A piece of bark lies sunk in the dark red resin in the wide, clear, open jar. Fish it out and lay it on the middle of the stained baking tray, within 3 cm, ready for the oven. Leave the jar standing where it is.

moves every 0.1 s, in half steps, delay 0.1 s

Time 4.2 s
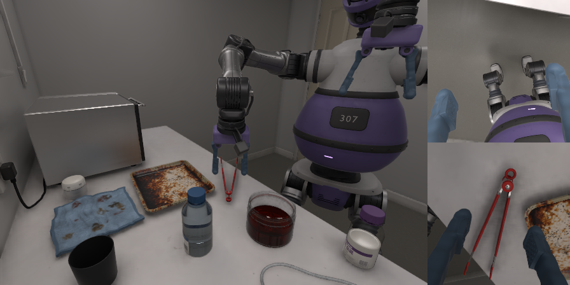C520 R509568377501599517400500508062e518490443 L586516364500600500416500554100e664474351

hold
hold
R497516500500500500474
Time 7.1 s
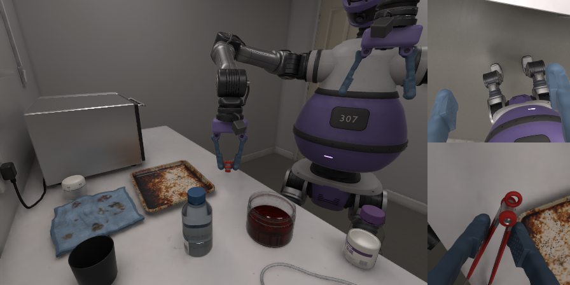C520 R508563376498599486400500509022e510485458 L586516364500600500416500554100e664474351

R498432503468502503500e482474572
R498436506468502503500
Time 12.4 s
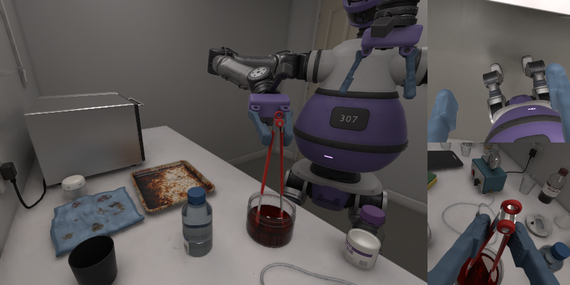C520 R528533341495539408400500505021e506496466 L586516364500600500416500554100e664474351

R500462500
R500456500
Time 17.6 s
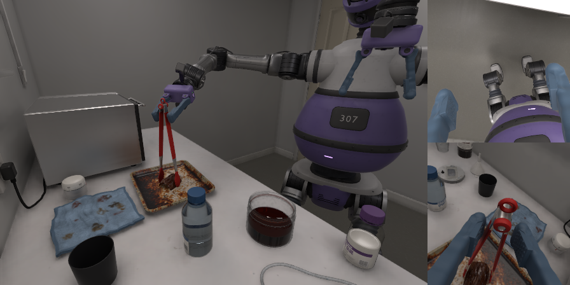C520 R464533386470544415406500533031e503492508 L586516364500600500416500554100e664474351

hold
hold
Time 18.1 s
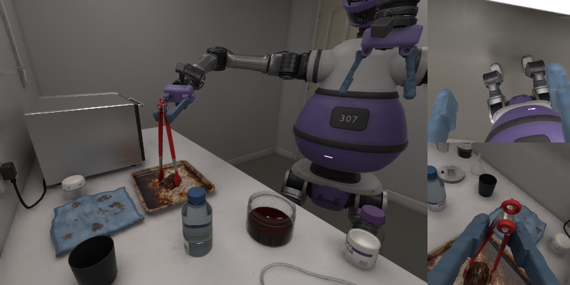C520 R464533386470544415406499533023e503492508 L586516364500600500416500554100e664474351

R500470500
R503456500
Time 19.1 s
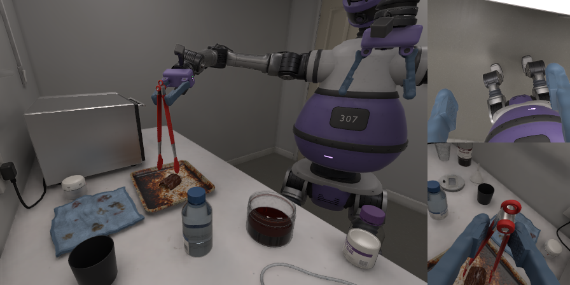C520 R464521386470544415406500533023e503490510 L586516364500600500416500554100e664474351

R529490538500490500500
R543490559498484499500
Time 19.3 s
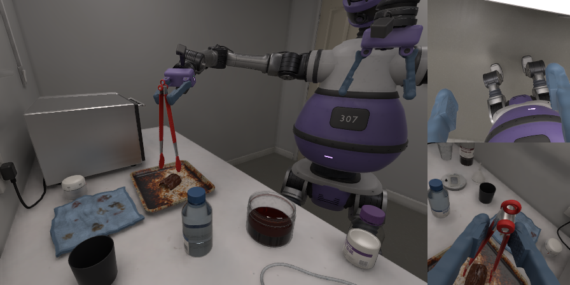C520 R466521389472544415405500531023e504491512 L586516364500600500416500554100e664474351

R553496572501482498500
R561504581500480500500
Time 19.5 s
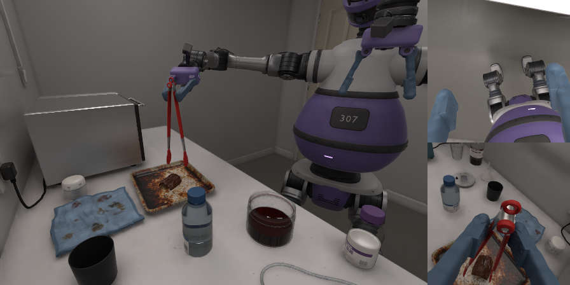C520 R471520396477544413403500525023e505493519 L586516364500600500416500554100e664474351

R566514584500478500500
R567526583500478500500
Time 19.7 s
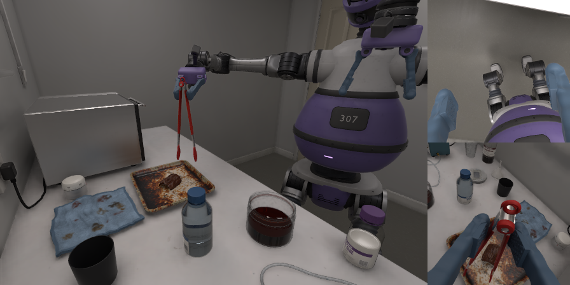C520 R478521405484544412402500518023e509498528 L586516364500600500416500554100e664474351

R567536580500478500500e552552573
R561542571501478498500e550554562
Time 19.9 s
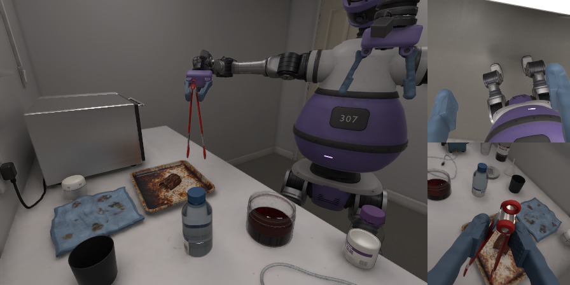C520 R485524414490544411401500510023e514503537 L586516364500600500416500554100e664474351

R555542556501478498500
R544538532503480500500
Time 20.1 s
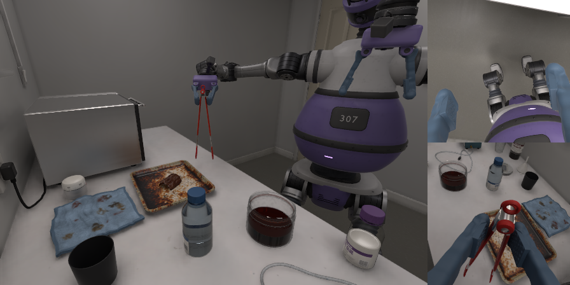C520 R492529422498544410400500503023e520509545 L586516364500600500416500554100e664474351

R532532507508484499500
R521522476517488501500
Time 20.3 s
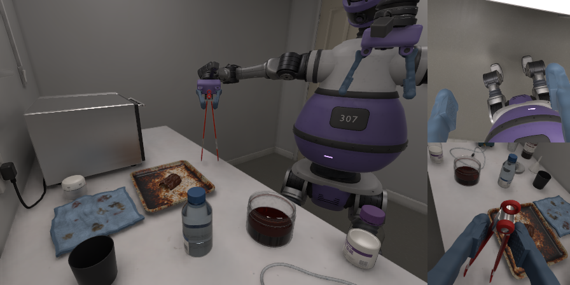C520 R496532424504546411400500496023e523512548 L586516364500600500416500554100e664474351

R514514450523492503500
R514516430529494502500
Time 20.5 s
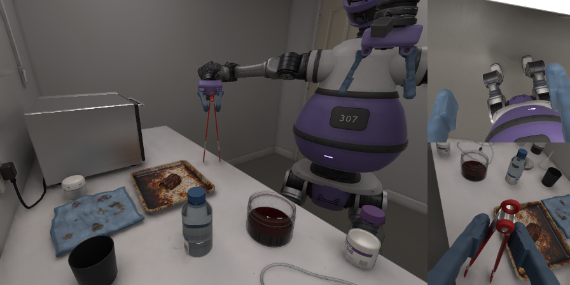C520 R498534421507552415400499492023e520509545 L586516365500600500416500554100e664474351

R514522420532494502500
R516528418536494503500
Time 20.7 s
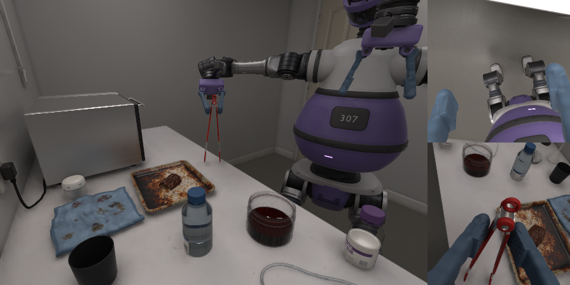C520 R500535412508561421401499489023e514503537 L586516364500600500416500554100e664474351

R517534420536494503500
R519538424535494504500e468436371
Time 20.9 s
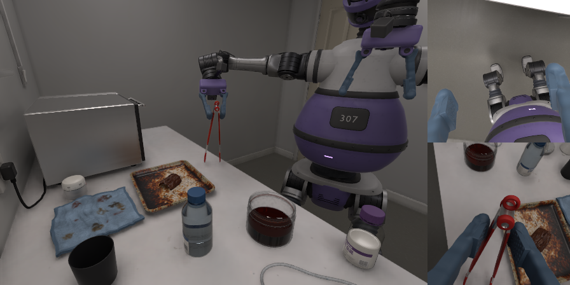C520 R501537403509571430401500486023e507496525 L586516364500600500416500554100e664474351

R519540426533496506500
R517544432533496506500
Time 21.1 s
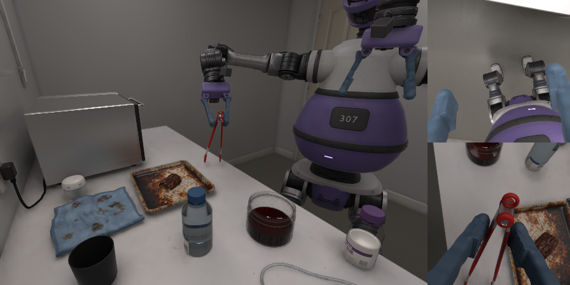C520 R503541395510580440401500484023e504489511 L586516364500600500416500554100e664474351

R516546437533496506500
R516550444533496506500
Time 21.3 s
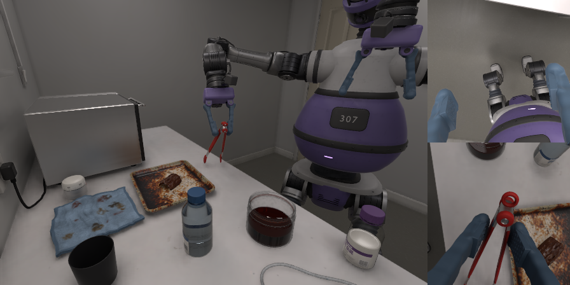C520 R505545389509585449402500483023e503484496 L586516364500600500416500554100e664474351

R515554451532496507500
R514560460534498509500
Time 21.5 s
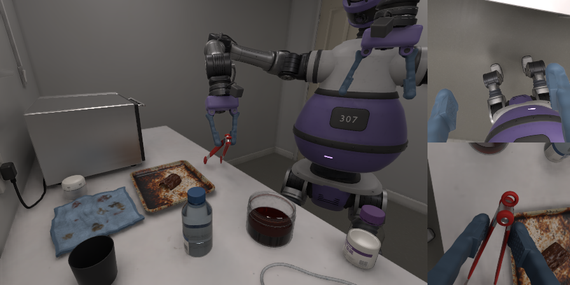C520 R507552382508593464402501480023e504482483 L586516364500600500416500554100e664474351

R511562466534498509500
R510566475532498507500
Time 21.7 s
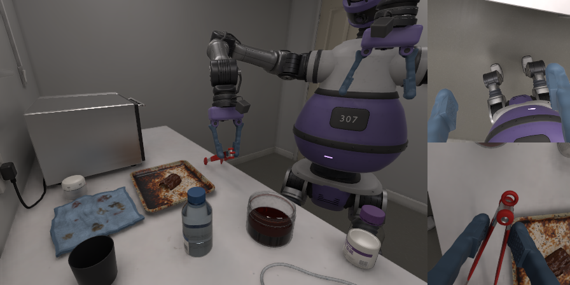C520 R508557378506596473402500480023e506482470 L586516364500600500416500554100e664474351

R508570481532498507500
R507570485531498509500
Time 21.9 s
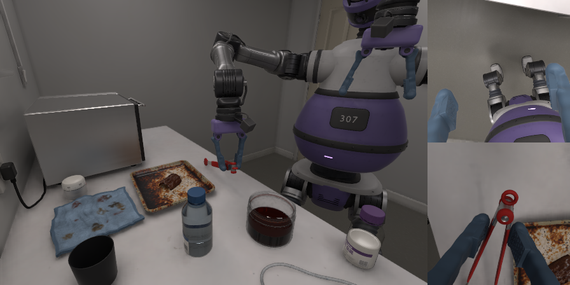C520 R509567375503599489402501479023e510485459 L586516364500600500416500554100e664474351

R504566488529498508500
R502556494527500508500
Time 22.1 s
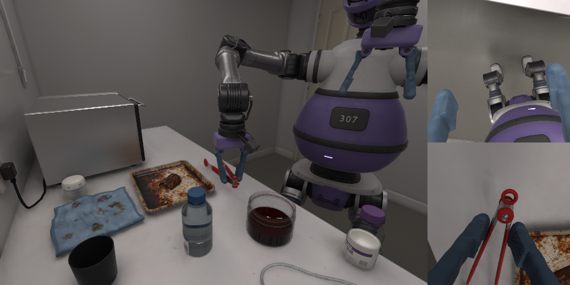C520 R510574373500600502402500478023e515489449 L586516364500600500416500554100e664474351

R501546498521500506500
R501532498513498505500
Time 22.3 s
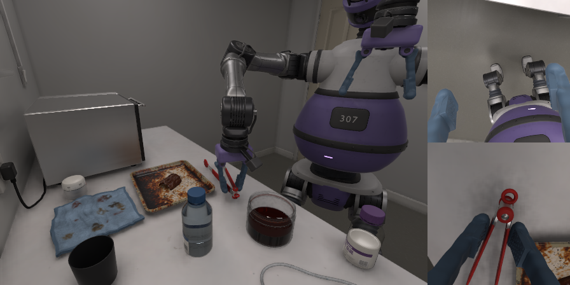C520 R510580372498599512402500478023e519494441 L586516364500600500416500554100e664474351

R500518500508500503500e512524484 Le500498500
R500506500503500502500
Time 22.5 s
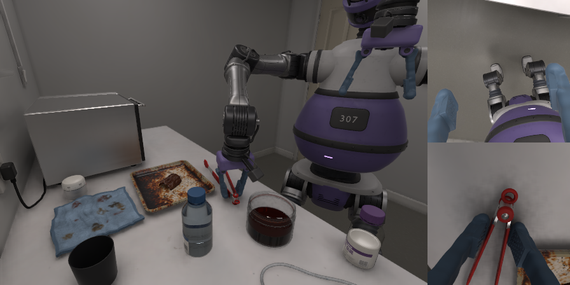C520 R511583372497599516403500478023e523498437 L586516364500600500416500554100e664474351

hold
R500504500
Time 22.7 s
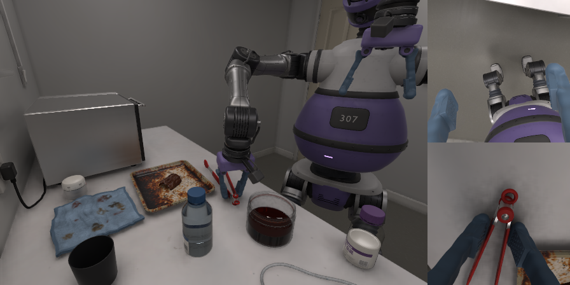C520 R510584372496598517402500478023e523499436 L586516364500600500416500554100e664474351

hold
R500500500500500500500
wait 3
R500500500500500500521
hold
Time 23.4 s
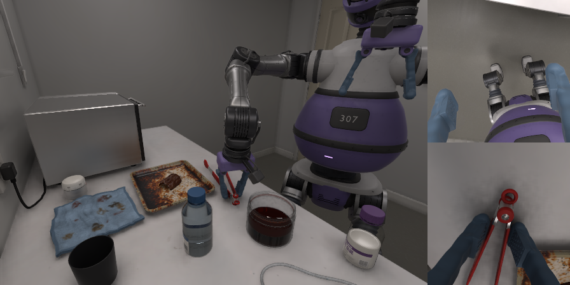C520 R510584372495598517403499478023e523499436 L586516364500600500416500554100e664474351

hold
hold
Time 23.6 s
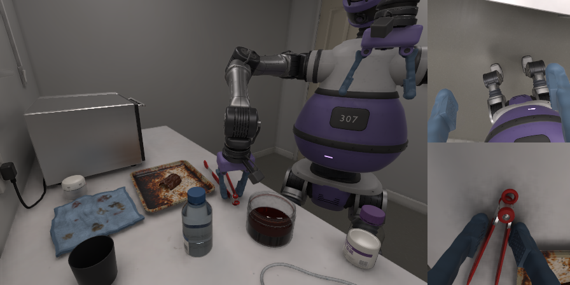C520 R510584372496598518403500478035e523499436 L586516364500600500416500554100e664474351

hold
R500490500
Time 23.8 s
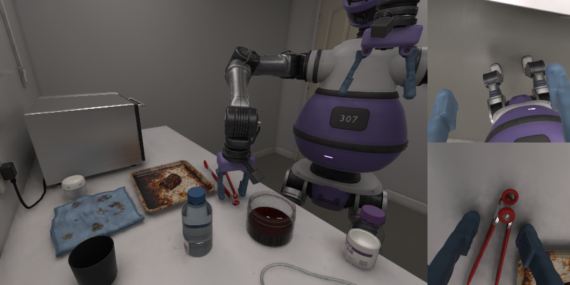C520 R511584372495598518403500478044e523499436 L586516364500600500416500554100e664474351

R500478500
R498458499498500499500
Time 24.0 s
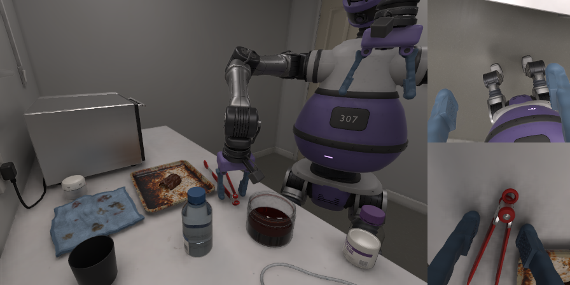C520 R511583372495598518403499478044e523499436 L586516364500600500416500554100e664474351

R500442500
R500434500
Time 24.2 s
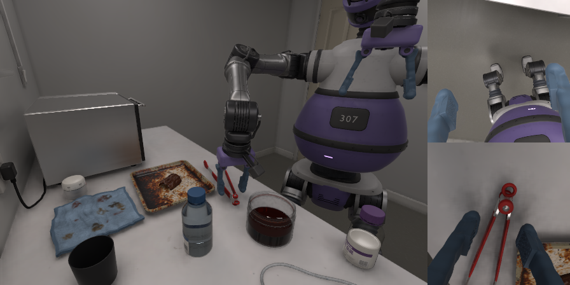C520 R510580372495598517403499478044e522496437 L586516364500600500416500554100e664474351

R499434502
R500448500
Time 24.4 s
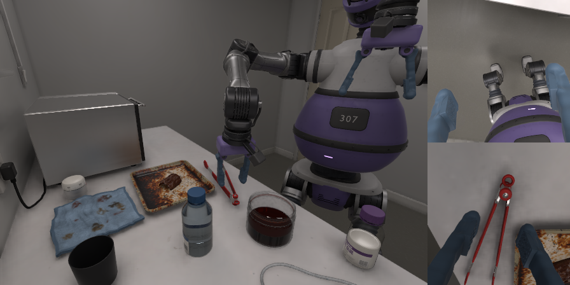C520 R510571372496599517403500478044e522492439 L586516364500600500416500554100e664474351

R502466501
R502484501
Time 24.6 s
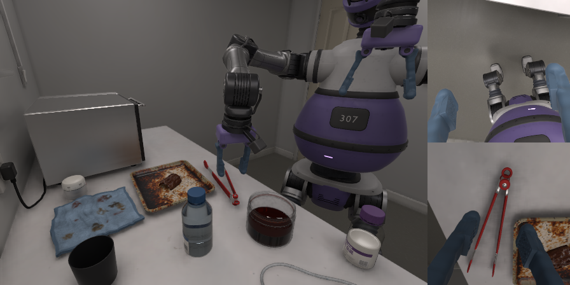C520 R510566372496599516403500478044e521489440 L586516364500600500416500554100e664474351

hold
hold
